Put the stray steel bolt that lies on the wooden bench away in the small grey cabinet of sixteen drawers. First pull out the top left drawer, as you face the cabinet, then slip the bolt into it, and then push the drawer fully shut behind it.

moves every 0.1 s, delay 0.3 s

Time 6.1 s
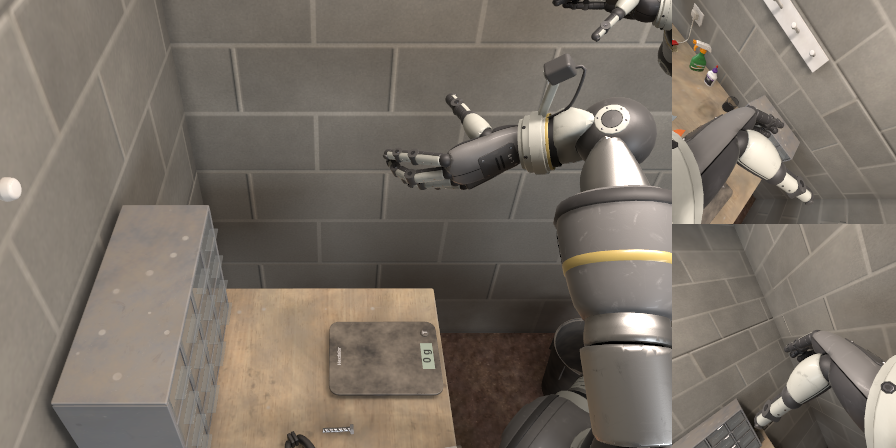C544 R589603475411532468459473587081t513490603i518589604m503590605r489590602l476588586e666646523 L522600396442515580571460558080t513510603i518411604m503411605r489410602l476412586e565627309

hold
Lm500501500
Li498500500m500516499r500509501l500502501
Li496500500m500537488r500536496l502520506
Li496500500m501548468r502554473l505545497
Li497500500m502537463r502545457l506552474
Lm502517472r502522461l504534460
Ll502512467
Lm500501494l500501486
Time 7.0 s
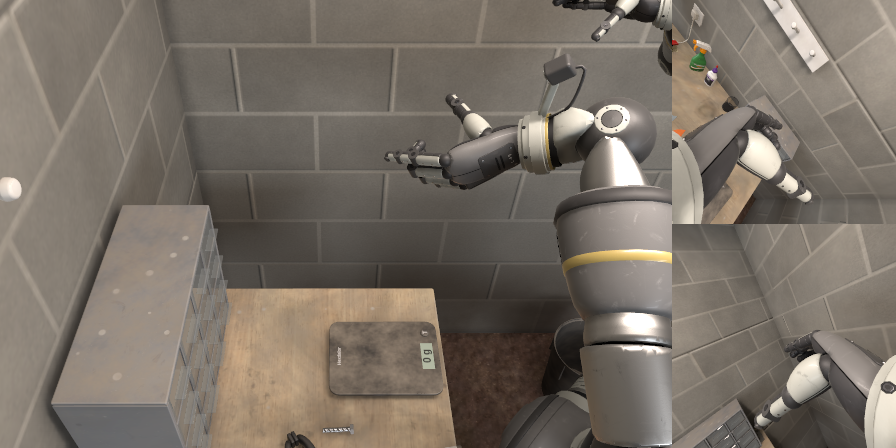C544 R589603475411532468459473587081t513490603i518589604m503590605r489590602l476588586e666646523 L522600396442515580571460558062t513510603i514411604m504459578r491463579l480456584e565627309

Lm500500496r500499496l500499495
L496506499502498499500t500497501i500503501
L489515496504496498500t500493501i500507501
L484523494506494496500t500490501i500510501r500500499
L481527494508492495500t500489500i500510500
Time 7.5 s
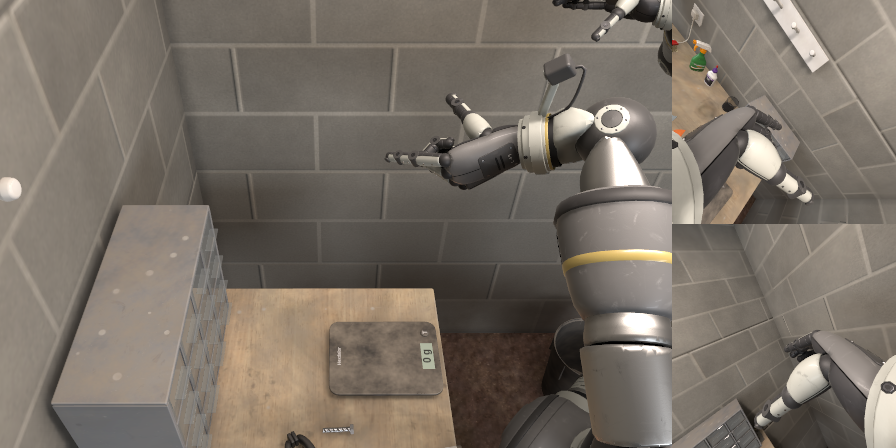C544 R589603475411532468459473587081t513490603i518589604m503590605r489590602l476588586e666646523 L521601396442515580570459559060t513510603i513412604m505463563r491466557l482467550e564628310

L481528495508492496500t500489500i500510500e463561534
L479532495509490495500t500489500i500510500e468564536
L474539493511488493500t500489500i500511500e487552522
L473541489513487492500t500489500i500511500e502540506
L473541489513487493500t500490500i500511500e509529496
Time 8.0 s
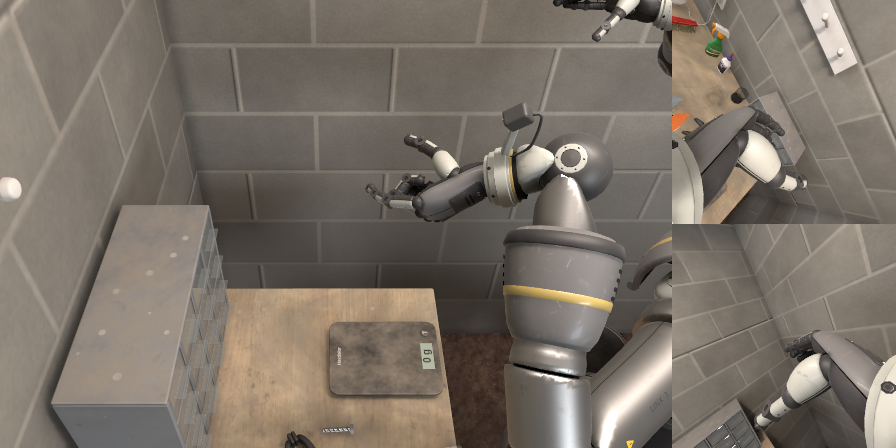C544 R588603475411532468459473587081t513490603i518589604m503590605r489590602l476588586e665647523 L509618393430508571555443561034t513493605i513429605m505463563r491466556l482467550e548655322

L472539491513486493500t500491500i500505500e509522495
L473539493512487492500t500493500i500504500e508518496
L473538492512487492500t500497500i500504500e507519499
L474538491513487493500i500502500e507518500
L474538492513487493500t501489497i501512497m500500498r500500498l500500499e506512498
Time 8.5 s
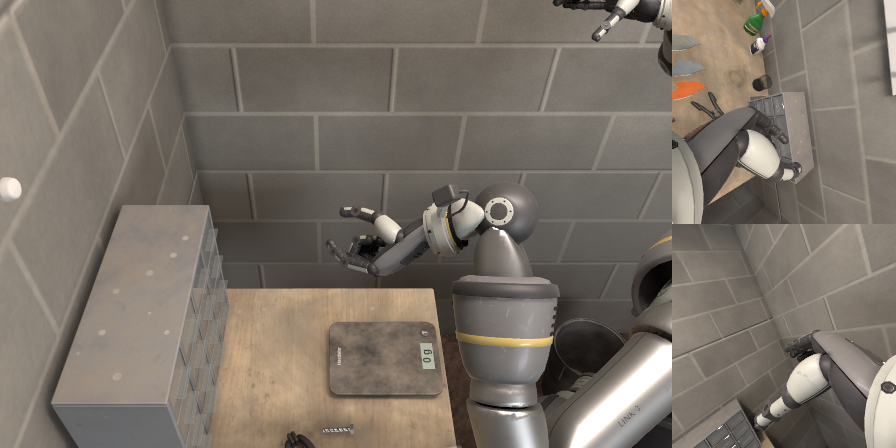C544 R589603475411532468459473587081t513490603i518589604m503590605r489590602l476588586e665647523 L496637387417504555534425556016t513480605i513440605m505463563r491466556l482467550e551671322

L473538493512487493500t500499500i500501500m499500500r500500499l501500500e504510500
L473538493512487493500t500492498i500507498m500500499e503513504
L473538492513488492500t499505501i499495501m500500501r500500501l500500501
L473538491513488492500
L473539492512487493500
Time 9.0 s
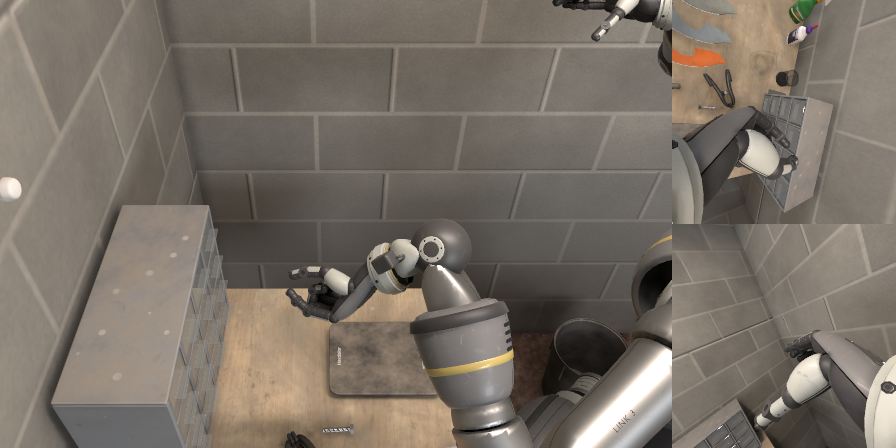C544 R589603475411532468459473587081t513490603i518589604m503590605r489590602l476588586e666646523 L481658382406505534511410542006t513474604i514447604m505464562r491466555l482467549e554679323

L472540492512487493500
L472539492513487493500
L472539491512488493500
L472539492511489493500e495506512
L476533493510490494500e494500509
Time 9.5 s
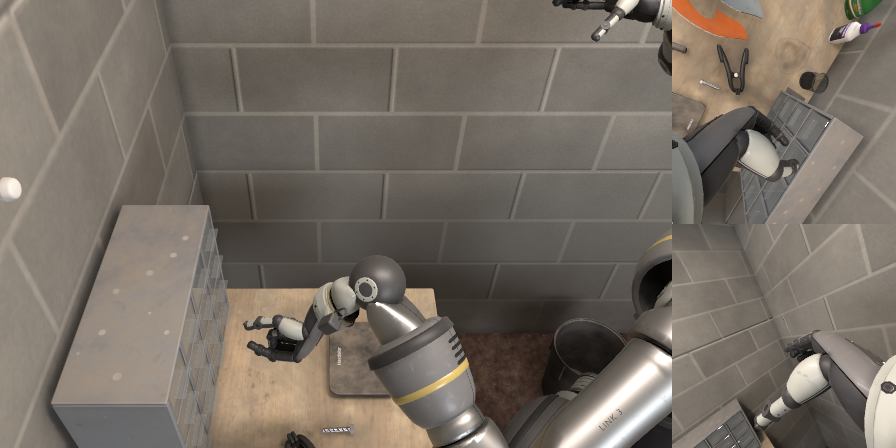C544 R589603475411532468459473587081t513490603i518589604m503590605r489590602l476588586e666646523 L465680377402512513490402518012t512478604i513444605m505463562r491466556l482467550e554688330

L482524494508492496500
L490514497504496497500
L496506499
L500501500500500500500
hold
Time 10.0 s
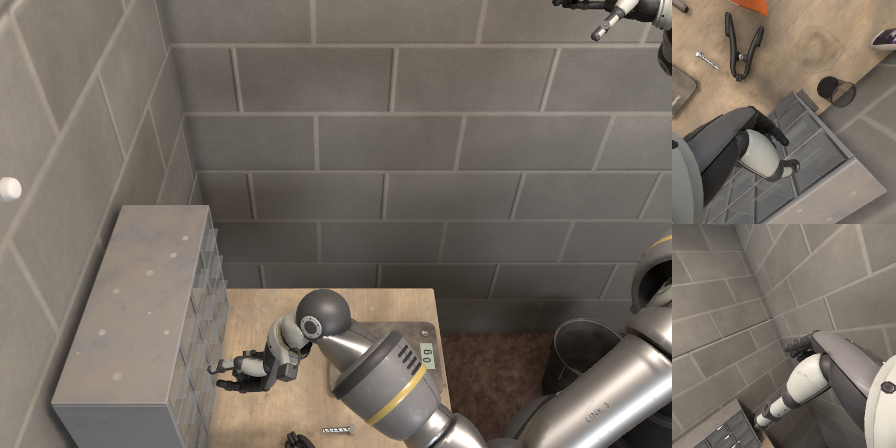C544 R589603475411532468459473587081t513490603i518589604m503590605r489590602l476588586e666646523 L454696373402521500479402500012t512478604i513443605m505463562r491466556l482467550e551690335

L500500500
L493500499500500502500
L484501499500500504500t500499500i499499500
L481501499501500505500t500498500i500499500e495496504
L482501499501500504500t501492499i501506499m500500499r500500499l501500499e494491501
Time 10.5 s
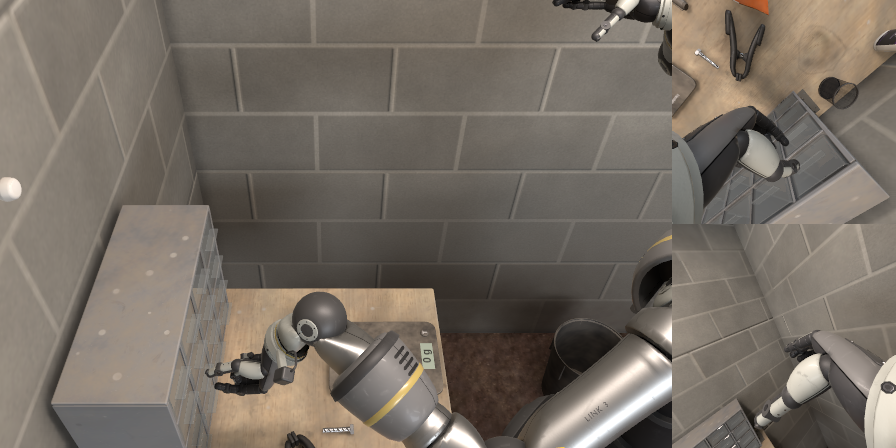C544 R589603475411532468459473587081t513490603i518589604m503590605r489590602l476588586e666646523 L453696373402520500480402500012t512478604i513443605m505463562r492466556l482467550e551690336

L485500499500500503500t500498500i500501500m499500500r500500499l501500500e494491501
L489500499t500497500i500503500m500500501r501500500
L493500499t500498501i500501501m500500501r500500501
L497500500i500502501
Lt500496500i500503500
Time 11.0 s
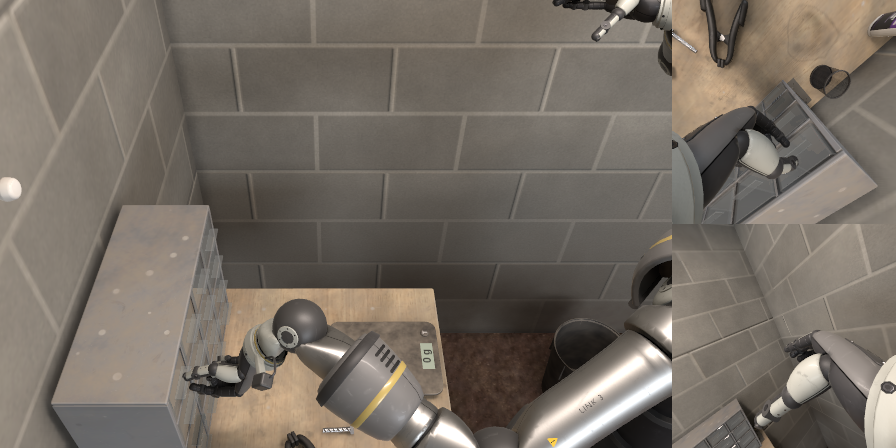C544 R589603475411532468459473587081t513490603i518589604m503590605r489590602l476588586e666647523 L444696372401513500487401500007t513474604i513445605m505464562r492466555l482467550e548687337

Lt500495500i500505500
Lt499495500i500505500
Lt500495500i501505500
Lt500495500i501505500
Lt500496500i500505500
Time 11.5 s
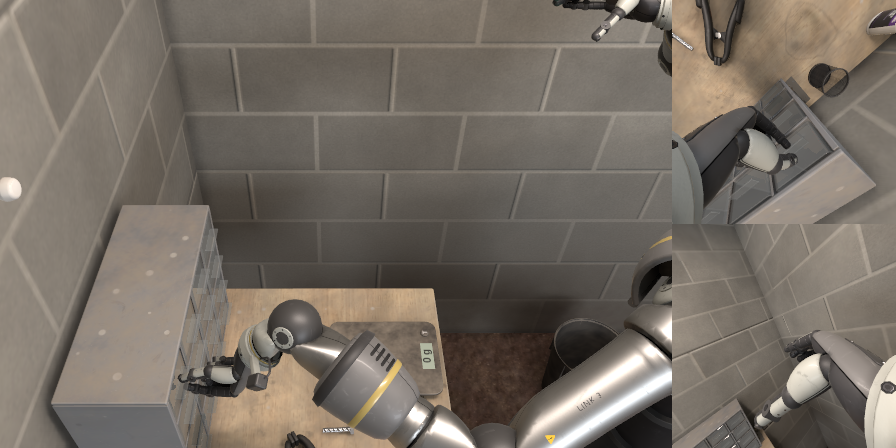C544 R589603475411532468459473587081t513490603i518589604m503590605r489590602l476588586e665646523 L443696372401513500487401500000t512468605i513451606m505464563r492466556l482467550e548687338

Lt500496499i500504499r500500499
Lt501488495i502512495m500500498r500500498l500500499
L500500500t502480490i504520489m500500497r500500497l500500498
L507500500t503476488i505522488
L518499500t503475488i504522488m500500497r500500498l500500498
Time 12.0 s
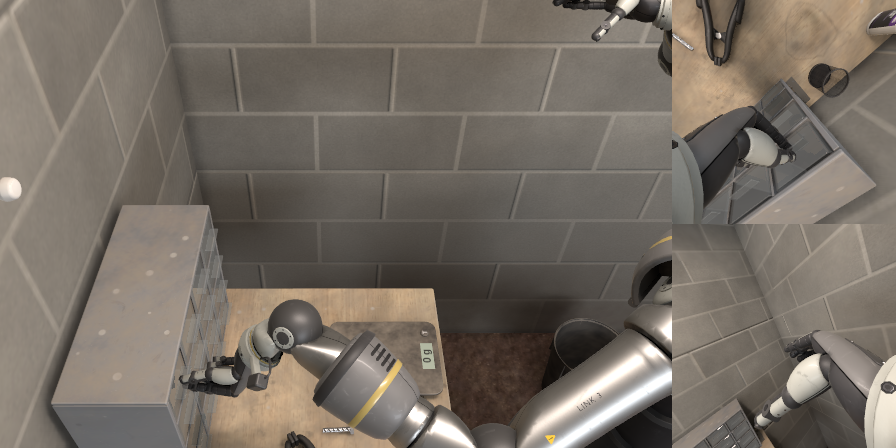C544 R589603475411532468459473587081t513490603i518589604m503590605r489590602l476588586e665646523 L443696372401514500486401500000t512466605i514454606m505464563r492466555l482467550e548687338

L530500500t503474489i505524488m500500497r500500498l501500498
L538500500t503475489i505525488r500500498
L542501500500500499500m500500497r500500498l501500498
L542501500
L536501500i505526487m500500497r500500498l500500498
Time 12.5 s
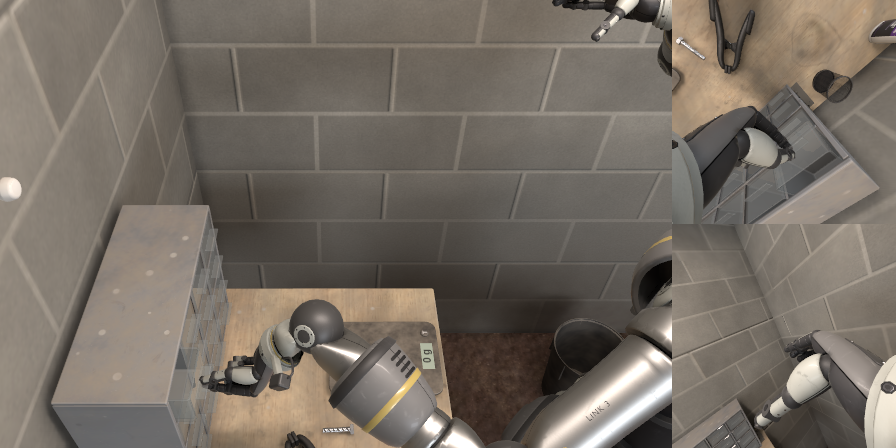C544 R589603475411532468459473587081t513490603i518589604m503590605r489590602l476588586e666646523 L455696372401513500487401500000t513464605i514454606m505463558r492466552l483467547e554688330

L527501500t503477489i505523488
L516501500t501489496i502511496m500500499
L507501500t500500499i500499500m500500502r500500501l500500501
L502501500t500501500m500500502
Li500499500
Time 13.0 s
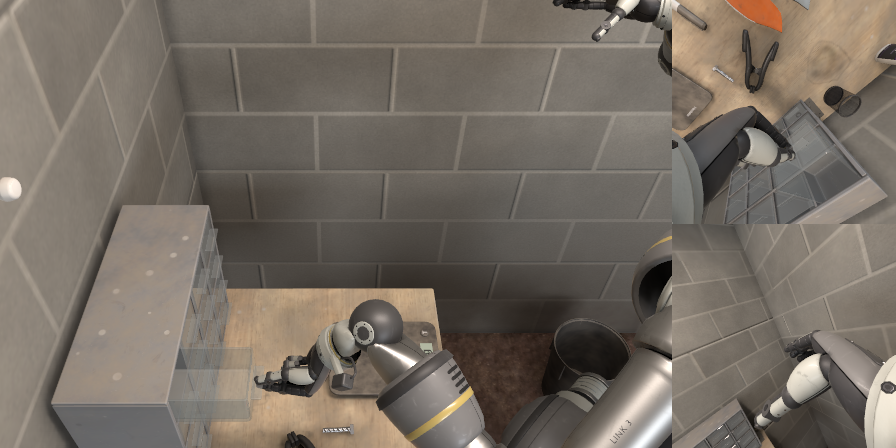C544 R589603475411532468459473587081t513490603i518589604m503590605r489590602l476588586e666647523 L472696372401514500486401500000t512465605i514454606m505463555r492467550l482467545e562692322

Li500499500
Lt500500499i499498500
Lt500505499i499495500m500500501r500500501l501500501
L500500500t500509499i499493500m500501503r500500502l500500501
Lt500512499i499491499m500501503l500500501
Lt501508500m500501503r500500502l500500501
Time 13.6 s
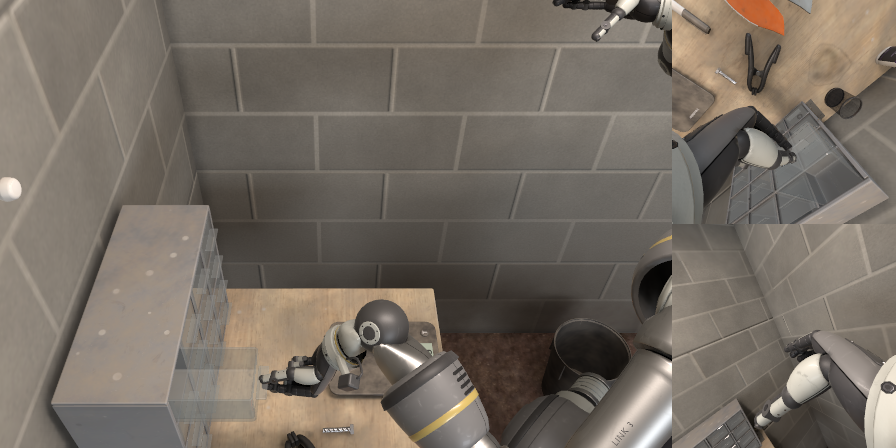C544 R589603475411532468459473587081t513490603i518589604m503590605r489590602l476588586e665646523 L472697372401514500486401500000t512468605i513452606m505463557r492467551l482467546e562692322

Lt500504500m500500502r500500502l500500501
Lt500500501i500499500m500500502l500500501
L507500500t500502500i500498500l500500501
L517501500501499500500m500499501r500500501l500500501
L523507502505497498500m500499501l500500501
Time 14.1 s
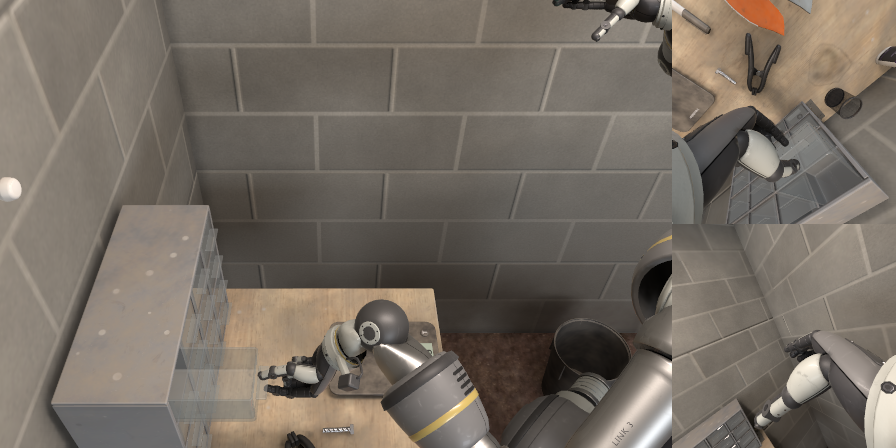C544 R589603475411532468459473587081t513490603i518589604m503590605r489590602l476588586e665646523 L473697372401514500486401500012t512479604i512443605m505464561r492467554l482467548e562692322

L523514505510494496500l500500501
L519518506513492494500r500499501l500501502
L515519506514492494500
L512519506515492494500
L511519506515492494500
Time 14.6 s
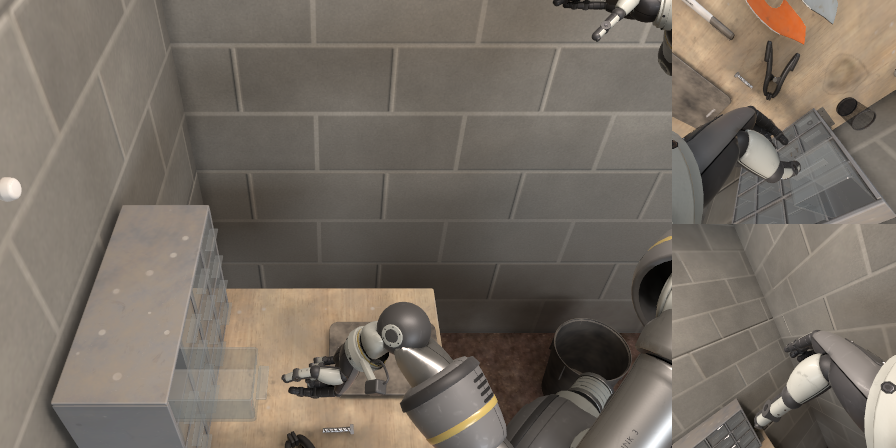C544 R589603475411532468459473587081t513490603i518589604m503590605r489590602l476588586e665646523 L483702374402520494481403486015t513480604i513441605m505463562r492467555l482467549e568699323

L511518505515491494500
L511518505515491493500
L511518505515492493500
L510518505515492494500
L510517505514492494500
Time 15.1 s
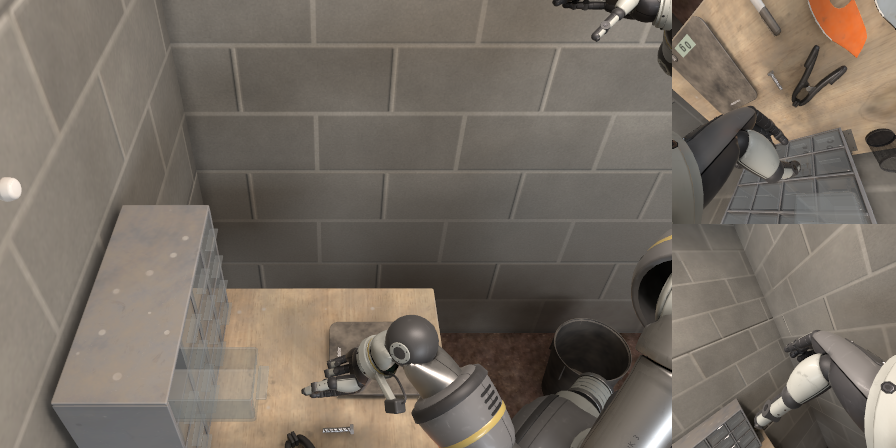C544 R589603475411532468459473587081t513490603i518589604m503590605r489590602l476588586e665646523 L490712377407534487475414456015t513480604i513441605m505463562r492466556l482468550e576710329

L510517505514492494500
L510517505515491494500
L511517505515491494500
L511517505515492494500
L510517505515492494500
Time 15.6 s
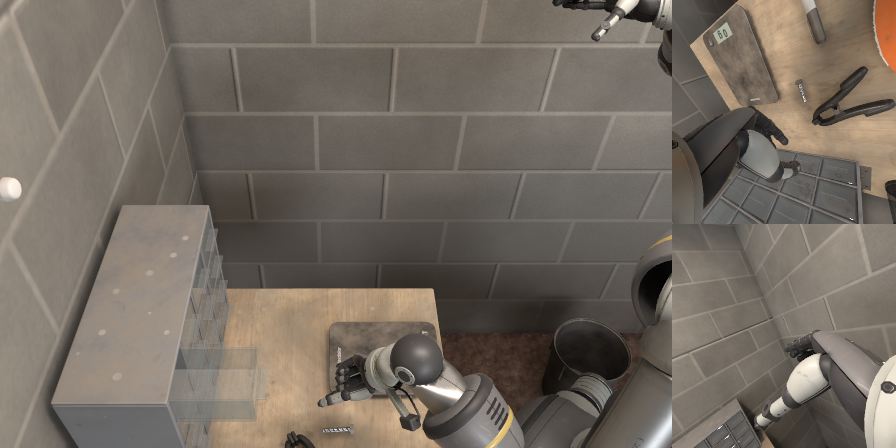C544 R589603475411532468459473587081t513490603i518589604m503590605r489590602l476588586e665646523 L495722379414548484476433430015t513480604i513441605m505463562r492466556l482468550e584719335

L510518504515492494500
L510518505515492494500
L511518504514492494500
L511518505514492494500
L511519504515491494500
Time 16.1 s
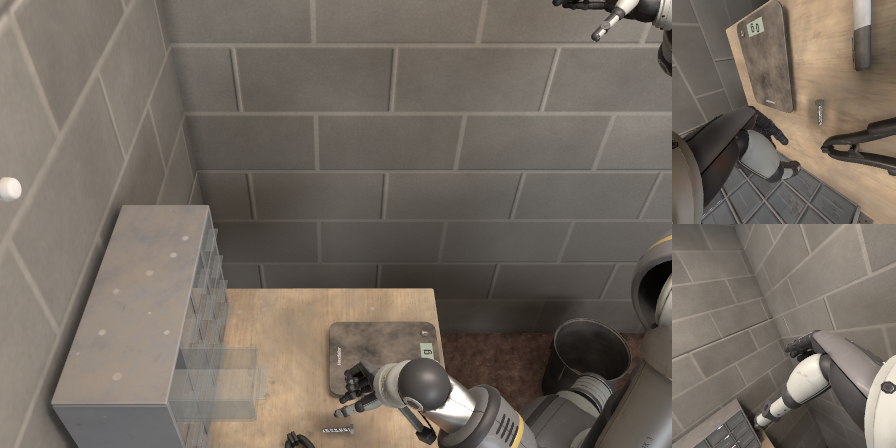C544 R589603475411532468459473587081t513490603i518589604m503590605r489590602l476588586e665646523 L501732382422562487482459411015t513480604i513441605m505463562r492466556l482468550e595726343

L511519505515491494500
L511519504514492494500e519503502
L511518504514493494500e517499492
L509515503512494495500e514499492
L507512503508495497500e511500496
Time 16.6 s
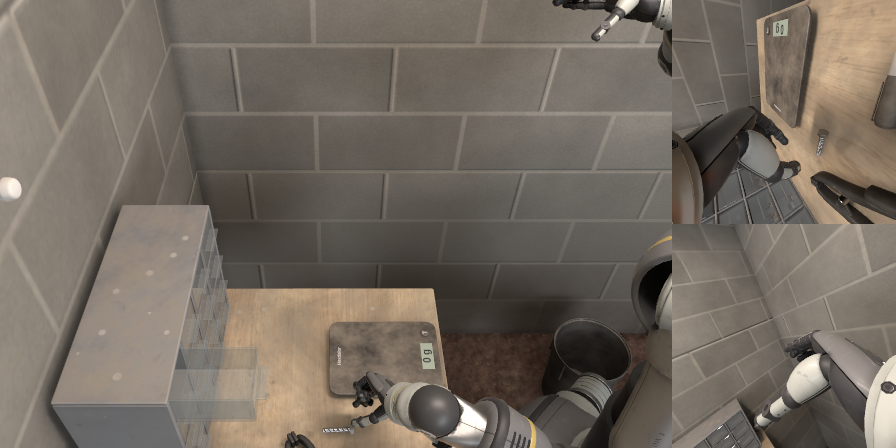C544 R589603475411532468459473587081t513490603i518589604m503590605r489590602l476588586e665646523 L508744385433574495495489401015t513480604i513441605m505463562r492466556l482468550e606730349

L504507503505497498500e507500497
hold
hold
L500500499
hold
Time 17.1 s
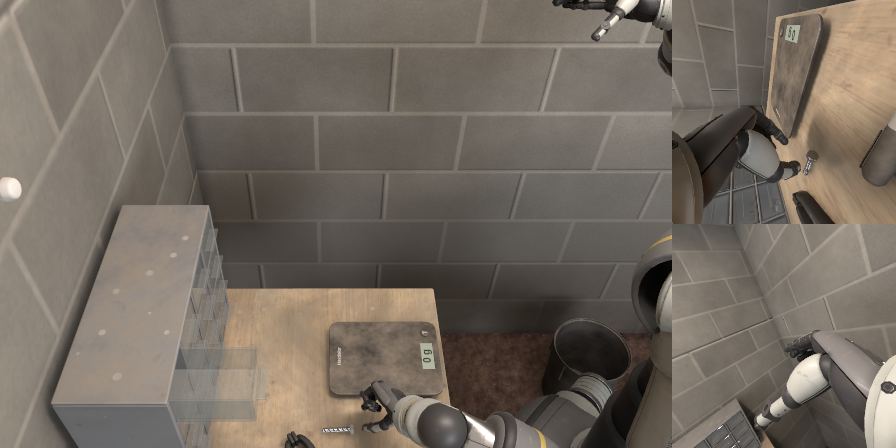C544 R589603475411532468459473587081t513490603i518589604m503590605r489590602l476588586e666646523 L511748386436577499501500400015t513480604i513441605m505463562r492466556l482468550e610730346

L495504500t500497500i500503500
L487510500t500500501i500499500
L481515499t500501500i500499500
L480517499499500501500t500501500i500500501
L485516500t500499500i500501500
L491513500t500499500i500501500
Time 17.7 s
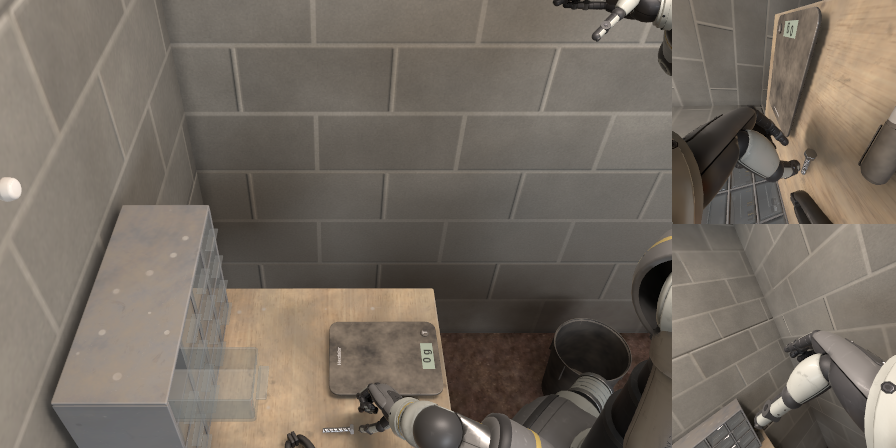C544 R589603475411532468459473587081t513490603i518589604m503590605r489590602l476588586e666646523 L507751386436577499501500400014t513479605i513442605m505463562r492466556l482468550e607730347

L496512500t500496500i500504500
L497511500t500495500i500505500
L499508500t500495500i500506500
Lt500495500i501507500
L500503500t500495500i501507500
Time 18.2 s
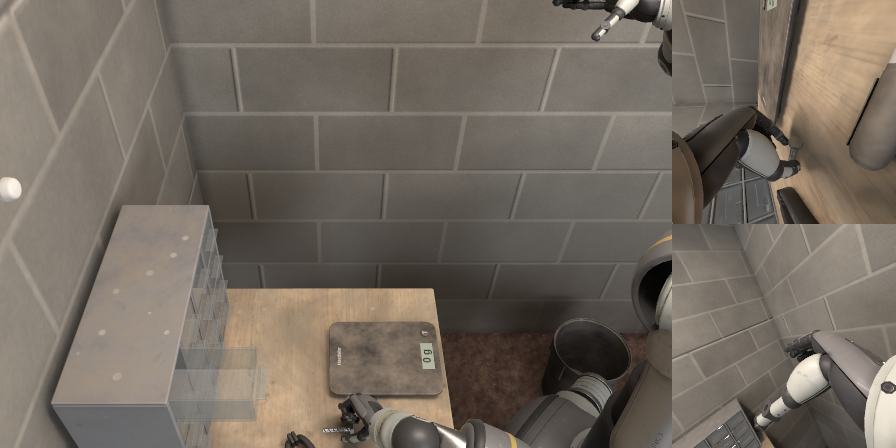C544 R589603475411532468459473587081t513490603i518589604m503590605r489590602l476588586e666646523 L501760386436577499501499400010t513477605i513444606m505463562r492466556l482468550e603730349

Lt500495500i501508500
Lt500495500i501509499
L500503498t500495500i501510499
Lt500495500
Lt501496498i502510497
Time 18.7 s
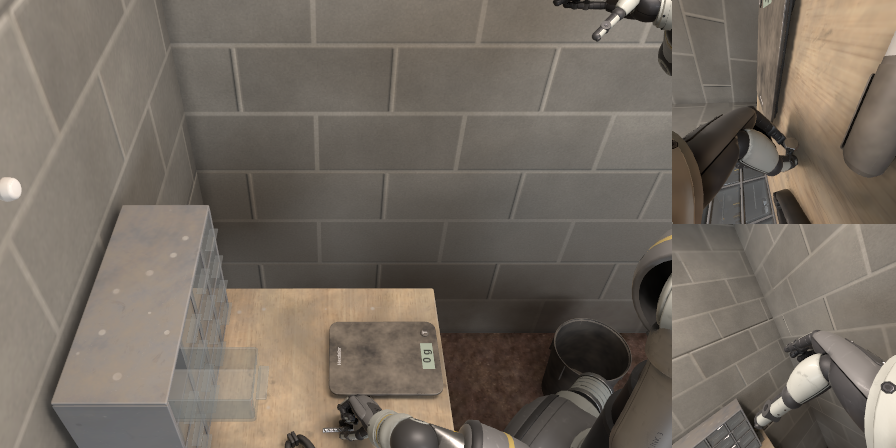C544 R589603475411531468459473587081t513490603i518589604m503590605r489590602l476588586e666647523 L501760386435576499501500400002t512471605i513449607m505463562r492466556l482468550e603730349

Lt502491496i502512496m500500498r500500498l501499498
Lt503485494i503515494m500500497
Lt502483494i502513495r500500497
L500495499t503481493i503514494m500500497l500500498
L499484499500499499500m500500497r500500498
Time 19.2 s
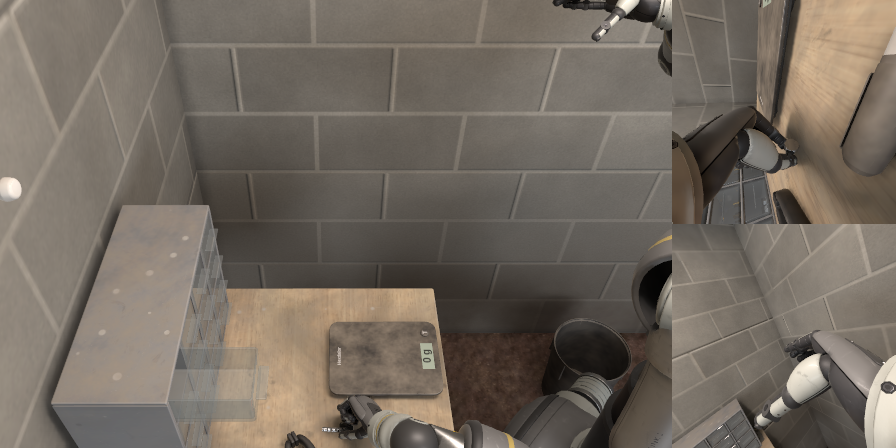C544 R589603475411532468459473587081t513490603i518589604m503590605r489590602l476588586e666647523 L501760386435576499501500400000t512472605i513454606m505463561r492466555l482467550e603730349

L494468502502496498500t503486495i502513495r499500498l500500498
L489457505505493496500t502492498i497509497m500500497r499500498l501500498
L485451506507490494500t504493498r500500498
L482450507508488493500i499509497r500500498l500500498
L481450507509487493500t504490497i502510497m500499499r500499498
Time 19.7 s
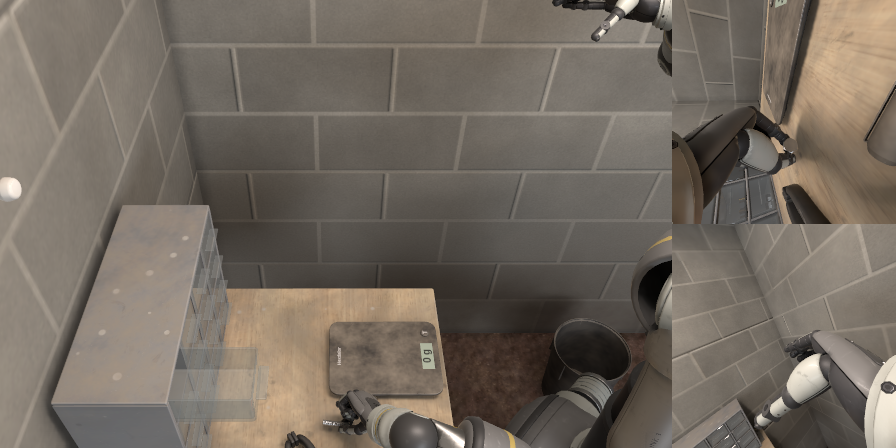C544 R589603475411532468459473587081t513490603i518589604m503590605r489590602l476588586e665646523 L500750387437578498505502400000t511468604i517453606m505463557r492466552l482467547e599729350

L480450507509486493500t502488496i502511496m500499499
L480450508509486492500m500499498r500499498l500499499
L480450508510486492500t500491497i501508497m500500499r500499499
L480450507510486493500
L481450507509487493500m500500501
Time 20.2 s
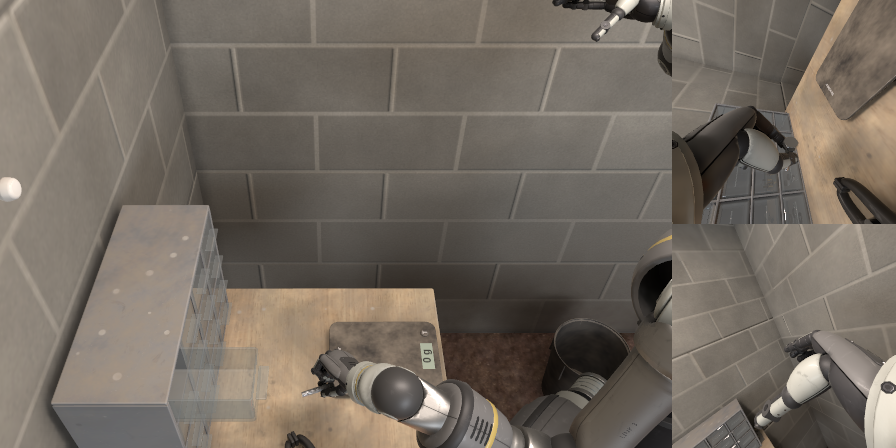C544 R589603475411532468459473587081t513490603i518589604m503590605r489590602l476588586e665646523 L490723390448586498529515406000t514470605i514453606m505462554r492465549l482467545e581726358

L481451507509487493500
L479452506509486493500
L475455500509486492500
L471460492509486492500
L467469482509487493500
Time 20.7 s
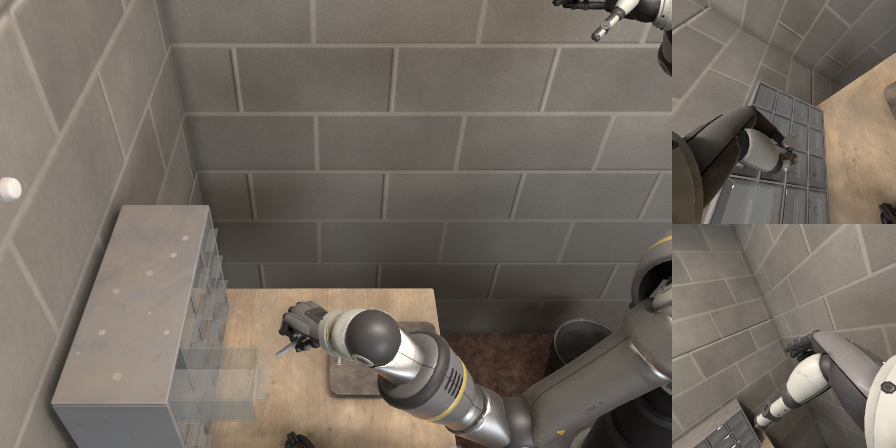C544 R589603475411532468459473587081t513490603i518589604m503590605r489590602l476588586e665646523 L479697394461592502555525420000t513469604i513452606m505462554r492465548l482466544e561714368

L463479474509488494500
L462488468508489495500r500500501
L463495465506490495500t501490497i502511497
L470498470505492496500t501488496i502512496m500500499r500500499
L478499478504494498500t501487495i502514495l500499499
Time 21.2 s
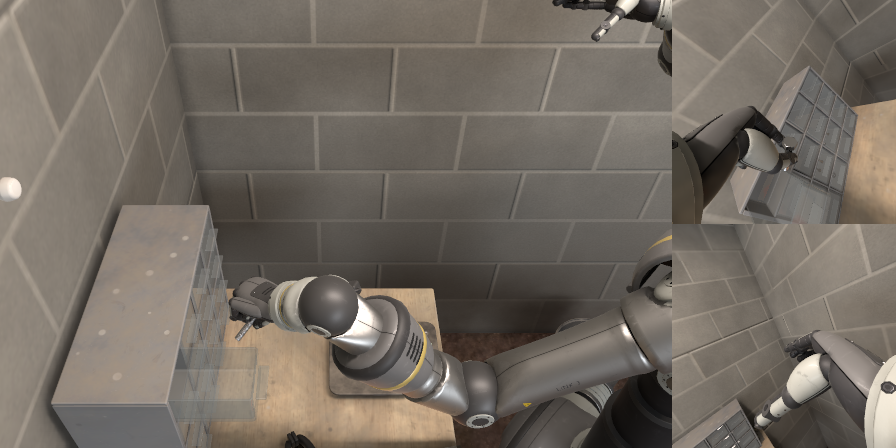C544 R589603475411532468459473587081t513490603i518589604m503590605r489590602l476588586e666646523 L462680386473596510576528441000t513469604i513452606m505462554r492465548l482466544e545696369

L488500488502497499500t502486495r500499498
L496500495t501491497i501508497m500500499
Li501507498r499500500
Lm500500501r500500501l500501501
Li501508497
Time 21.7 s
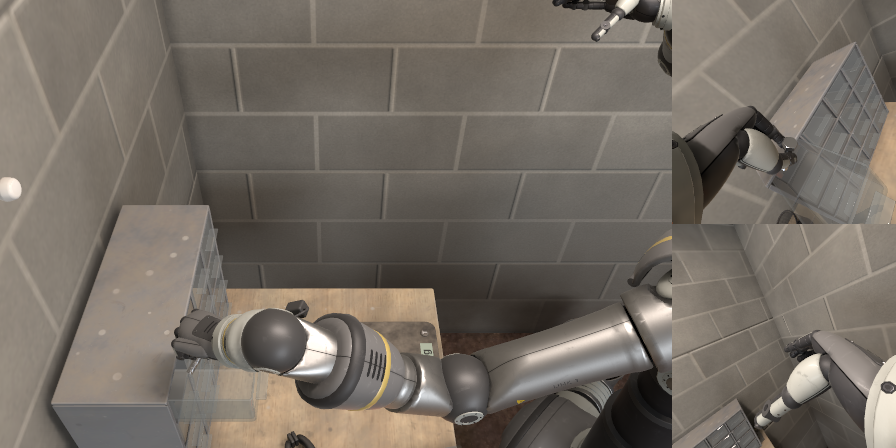C544 R589603475411532468459473587081t513490603i518589604m503590605r489590602l476588586e666646523 L450679374477596515583527452000t513469604i513453606m505462554r492464547l482465543e541688365

L500506501r500500501
L500514501
L500522501
L500526501499499500500
L500526500
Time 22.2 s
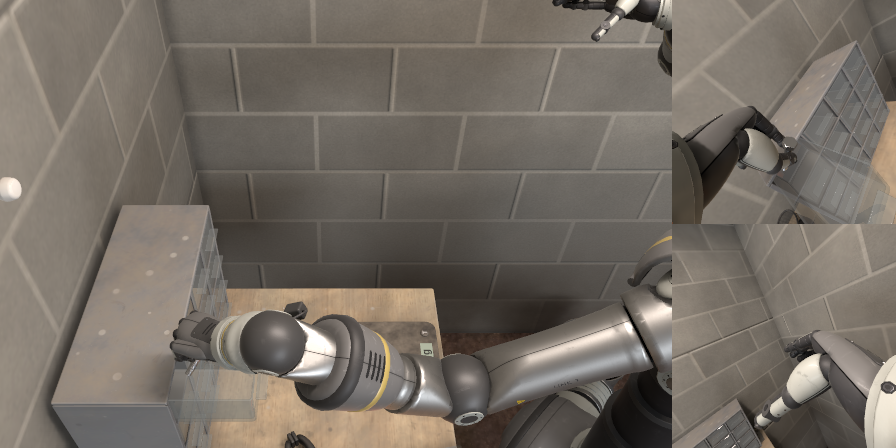C544 R589603475411532468459473587081t513490603i518589604m503590605r489590602l476588586e665646523 L450681374477596514583527452000t513469604i513452606m505462554r492464548l481466544e542690365

L500525500
L500521501
L500514501500500501500
L500510500
L500508500t501493498i501508498m500501500
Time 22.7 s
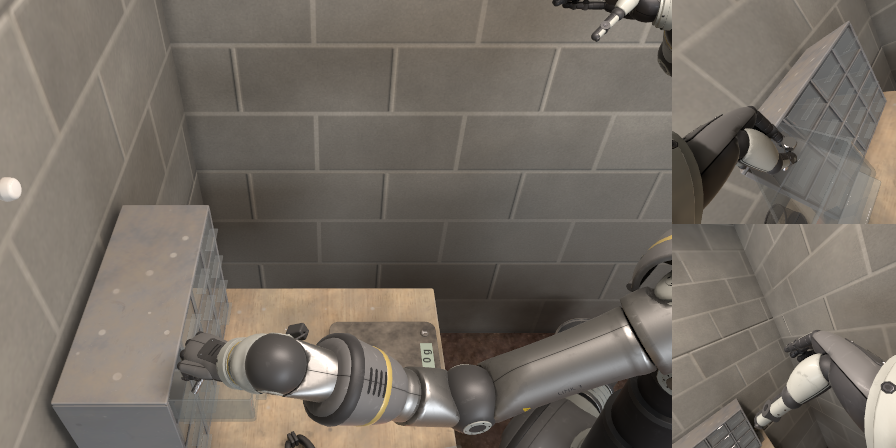C544 R589603475411532468459473587081t513490603i518589604m503590605r489590602l476588586e666646523 L450695374476596513584527452000t513469604i513452606m505462554r491464548l481466544e546697365

L500506500t501497499i501504499
L500504500t500501500i500500499m500499500
Li500499500m500499500
hold
Lt500501500i500499500
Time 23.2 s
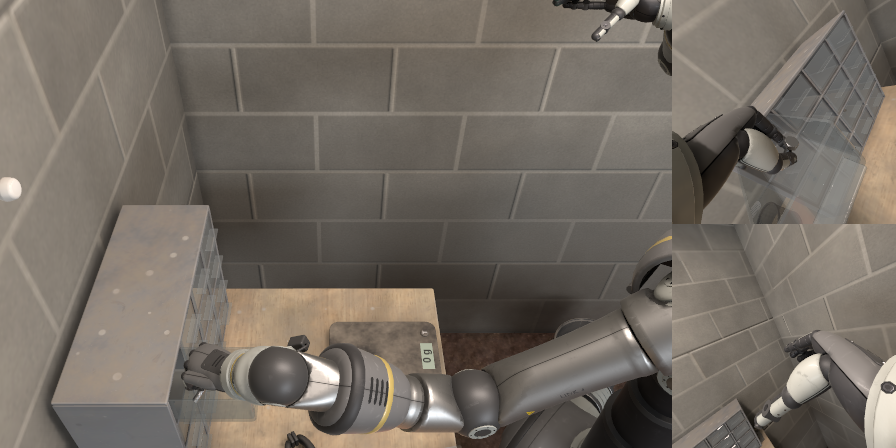C544 R589603475411532468459473587081t513490603i518589604m503590605r489590602l476588586e666646523 L450699374476596513583528452000t513469604i513452606m505463555r491464548l481466544e547699365

Lt500502500i500498500
Lt500506500i499494500m500501501r500500501l500500501
Lt500507500i499493500m500500502
Lt500505500i499495499m500502504r500503503l501502503
Lt500502500i500498499m500500503r500502504l501502503
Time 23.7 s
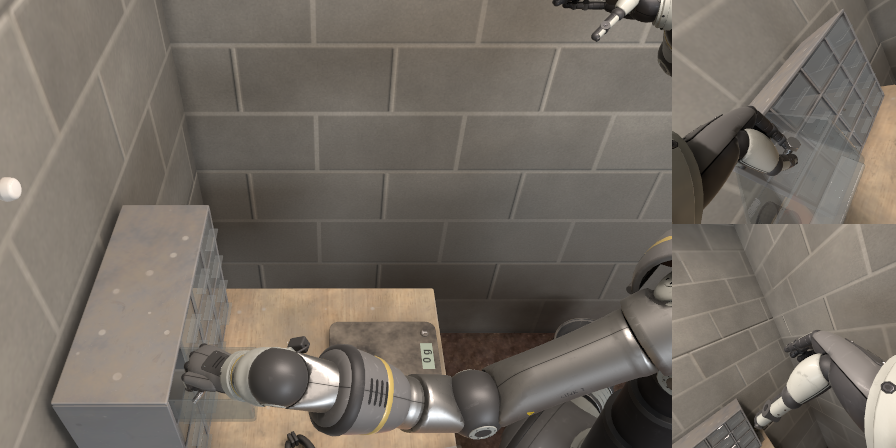C544 R589603475411532468459473587081t513490603i518589604m503590605r489590602l476588586e666646523 L450699374476596513583528452003t513472605i513450606m505462555r491464548l481466544e547699365

Lr500501502
Lm500500502r500500502
L500492500m500500502r500500502l501500501
L500480500l501500501
L505468500500500502500m500500502r500500502l500500501
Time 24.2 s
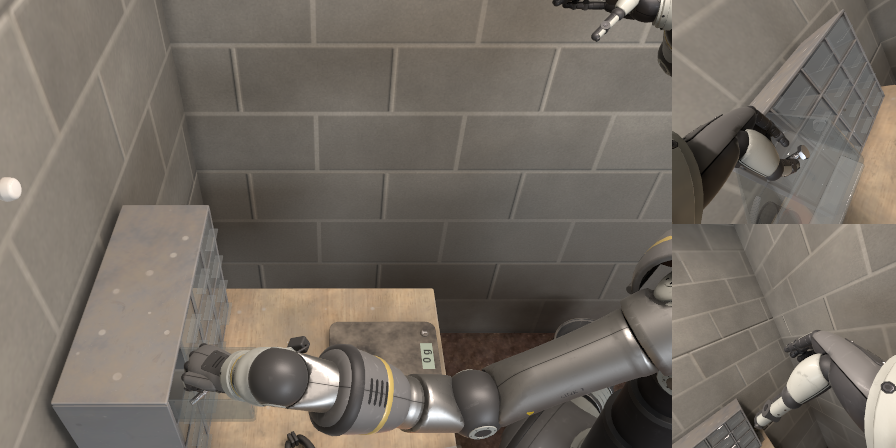C544 R589603475411532468459473587081t513490603i518589604m503590605r489590602l476588586e666646523 L450699374476596513583528452011t513477605i513444605m506463558r492466552l482468547e547699365

L511460500499500505500l500500501
L522469499498499510500
L533487498497499515500m500500501r500500501l500500501
L539501497497499518500
L540503496496498519500l500499501
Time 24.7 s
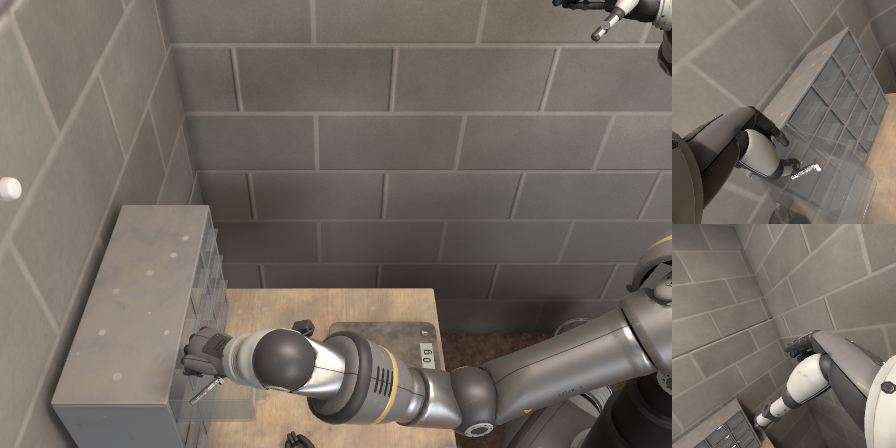C544 R589603475411532468459473587081t513490603i518589604m503590605r489590602l476588586e666646523 L453684374470595512582532452011t513477605i513444605m506463561r492466555l482468549e547698364

L538505497496498518500
L535509498496499518500
L523519499497499518500
L508531499497498517500
L493529499498498512500
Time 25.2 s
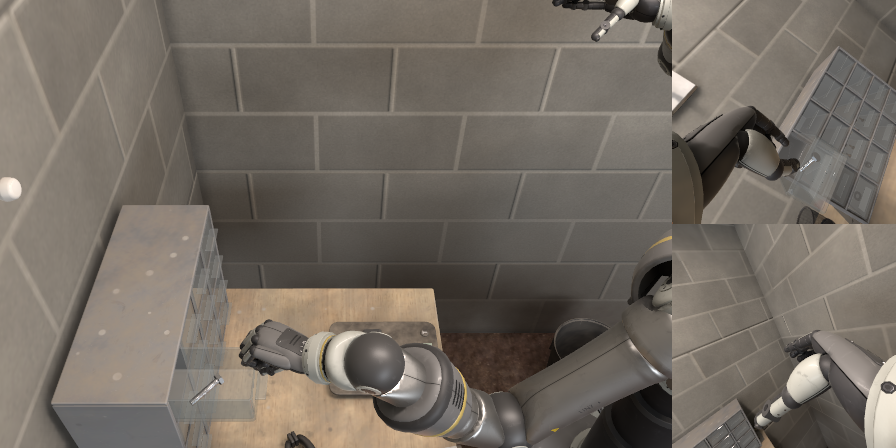C544 R589603475411532468459473587081t513490603i518589604m503590605r489590602l476588586e665646523 L473684373440580505569554451011t513477605i513444605m506463562r492466555l482467550e569720366

L481517500499499506500
L470507500499500503500
L461502501
L456500501
L455500500
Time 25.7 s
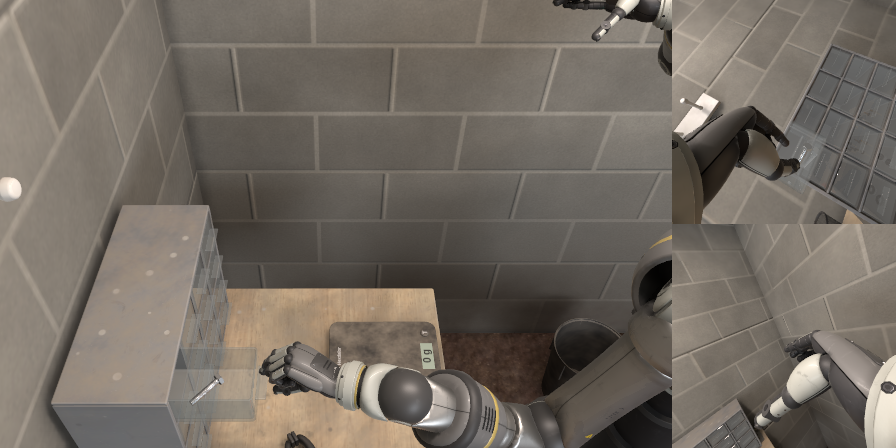C544 R589603475411532468459473587081t513490603i518589604m503590605r489590602l476588586e666646523 L471695372424565500556566450011t513477605i513444605m506463562r492466555l482467550e578725368

L462500500e473481495
L472499500
L481499500
L488499500
L492500501
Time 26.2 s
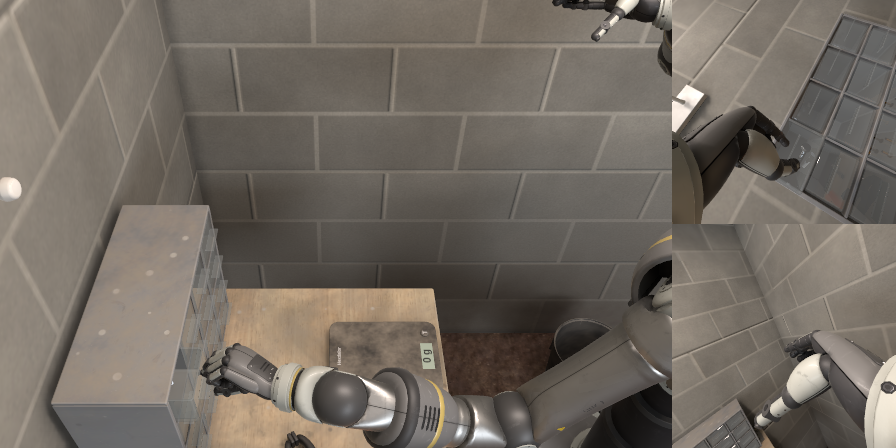C544 R589603475411532468459473587081t513490603i518589604m503590605r489590602l476588586e666646523 L448695372424564500556566450011t513477605i513445605m506463562r492466555l482467550e563715366

L493500500
L495500500
hold
L498501499
Li499496501
